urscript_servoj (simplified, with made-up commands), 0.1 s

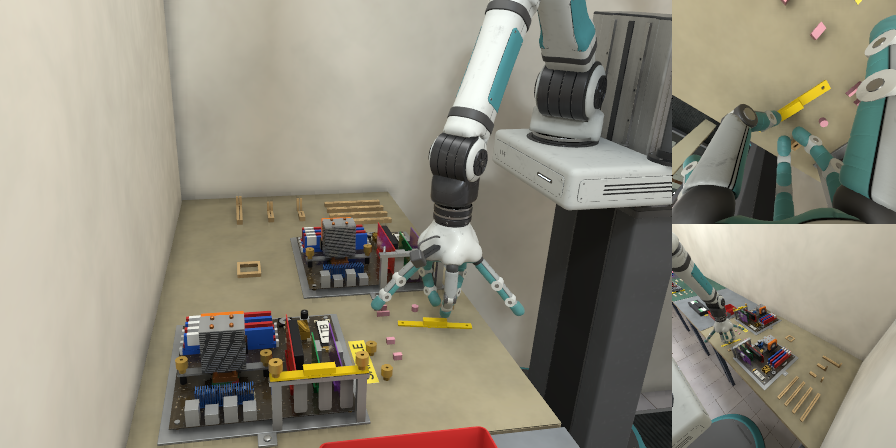R joints -40 33 115 0 32 144, 421 309 841, 0 0 -100, -23 -97 0, 22, tips 0 -19 146, 112 -37 129, 11 15 146, -11 16 146, -113 -37 129. Torso joints 673. Base. Camera 761 1122 1332, -17 -91 -38, -98 18 1
servoj([-0.7068, 0.5751, 2.0049, 0.0008, 0.5581, 2.5135])
rq_move(219)
set_thumb([0.000, -0.019, 0.146])
set_index([0.112, -0.037, 0.129])
set_middle([0.011, 0.015, 0.146])
set_ring([-0.011, 0.016, 0.146])
set_little([-0.113, -0.037, 0.129])
set_torso([0.673])
set_base([0.000, 0.000, 0.0000])

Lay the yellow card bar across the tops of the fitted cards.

servoj([-0.6965, 0.6108, 1.9763, 0.0004, 0.5506, 2.5036])
set_index([0.112, -0.036, 0.130])
set_middle([0.011, 0.016, 0.147])
set_ring([-0.011, 0.015, 0.147])
set_little([-0.112, -0.036, 0.130])
